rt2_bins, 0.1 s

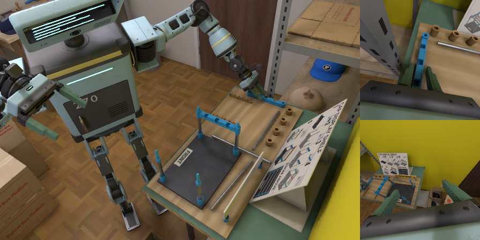R 447 -100 510, 61 56 -57, 70 -71 5, 110. L 239 742 34, 65 30 -70, 42 -91 0, 30. Base. Camera 1010 -37 937, -66 27 -70, 47 88 -10

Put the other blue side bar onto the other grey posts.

0 128 128 128 128 128 128 0 128 128 127 128 128 128 185 128 128 128
